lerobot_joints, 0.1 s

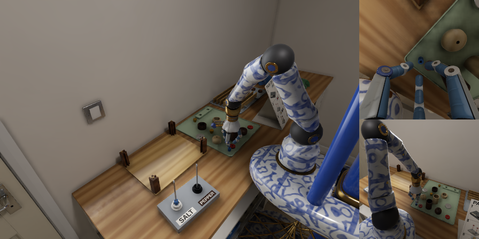R joints -50 25 -51 135 36 34 47, 373 24 74, -1 -1 -100, 25 -97 1, 29, tips 0 -23 147, 20 11 146, -19 11 147. Torso joints 574. Base. Camera -47 794 812, 59 -58 -56, -72 -69 -6
{"j1.pos": -50.2, "j2.pos": 25.2, "j3.pos": -50.9, "j4.pos": 135.3, "j5.pos": 35.6, "j6.pos": 33.7, "j7.pos": 47.0, "grip.pos": 20, "thumb_x.pos": 0.0, "thumb_y.pos": -22.6, "thumb_z.pos": 146.7, "index_x.pos": 19.6, "index_y.pos": 11.0, "index_z.pos": 146.4, "middle_x.pos": -19.5, "middle_y.pos": 11.5, "middle_z.pos": 146.9, "t1.pos": 573.6, "forward.pos": 0.0, "left.pos": 0.0, "turn_left.pos": 0.0}

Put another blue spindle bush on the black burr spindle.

{"j1.pos": -45.0, "j2.pos": 27.9, "j3.pos": -46.1, "j4.pos": 135.9, "j5.pos": 40.2, "j6.pos": 30.4, "j7.pos": 42.2, "grip.pos": 21, "thumb_x.pos": 0.0, "thumb_y.pos": -22.3, "thumb_z.pos": 146.8, "index_x.pos": 19.8, "index_y.pos": 11.0, "index_z.pos": 146.4, "middle_x.pos": -19.5, "middle_y.pos": 11.6, "middle_z.pos": 146.9, "t1.pos": 573.7, "forward.pos": 0.1, "left.pos": 0.0, "turn_left.pos": 0.0}
